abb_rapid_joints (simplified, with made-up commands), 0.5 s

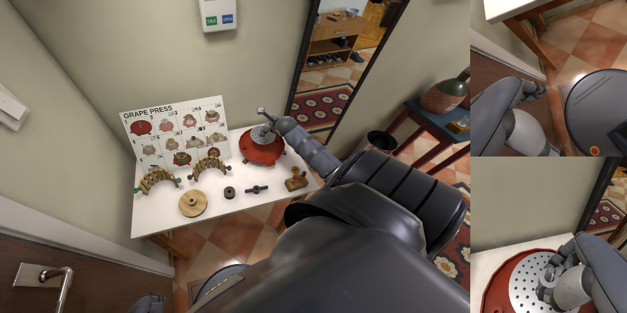R joints -8 39 12 96 16 -54 73, 491 -546 123, 42 21 -88, 45 -89 1, 11, tips 15 29 124, 15 64 125, 6 45 63, -10 43 56, -22 42 51. L joints -35 12 -14 132 8 -85 15, 180 129 60, -48 -8 -87, -87 13 47, 96, tips 15 12 123, 21 -106 124, 4 -106 125, -13 -107 122, -28 -104 102. Torso joints 795. Base. Head -39 53. Camera 89 -76 743, 48 -36 -80, -63 -78 -2
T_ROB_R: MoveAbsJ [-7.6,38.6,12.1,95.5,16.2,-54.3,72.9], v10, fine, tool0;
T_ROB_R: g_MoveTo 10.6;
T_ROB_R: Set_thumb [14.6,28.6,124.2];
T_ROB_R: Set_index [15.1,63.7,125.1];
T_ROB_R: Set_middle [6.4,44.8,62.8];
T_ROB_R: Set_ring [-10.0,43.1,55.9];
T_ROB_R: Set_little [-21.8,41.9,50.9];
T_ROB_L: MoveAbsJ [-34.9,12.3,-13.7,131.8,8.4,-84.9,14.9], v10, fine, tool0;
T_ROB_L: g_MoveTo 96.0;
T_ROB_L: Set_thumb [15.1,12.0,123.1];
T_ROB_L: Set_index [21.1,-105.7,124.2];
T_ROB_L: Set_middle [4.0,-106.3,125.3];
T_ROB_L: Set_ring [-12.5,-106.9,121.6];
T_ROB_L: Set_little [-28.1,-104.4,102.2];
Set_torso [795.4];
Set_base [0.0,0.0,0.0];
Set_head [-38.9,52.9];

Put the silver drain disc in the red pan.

T_ROB_R: MoveAbsJ [-6.0,34.2,9.5,85.8,12.1,-44.8,72.2], v150, fine, tool0;
T_ROB_R: g_MoveTo 0.0;
T_ROB_R: Set_thumb [16.7,48.3,118.3];
T_ROB_R: Set_index [18.0,45.4,118.7];
T_ROB_R: Set_middle [6.3,44.4,63.3];
T_ROB_R: Set_ring [-10.1,42.7,55.9];
T_ROB_R: Set_little [-21.2,41.1,51.1];
T_ROB_L: MoveAbsJ [-34.9,12.4,-13.7,131.7,8.4,-84.8,14.9], v10, fine, tool0;
T_ROB_L: Set_middle [4.0,-106.2,125.3];
Set_base [-0.1,0.0,0.0];
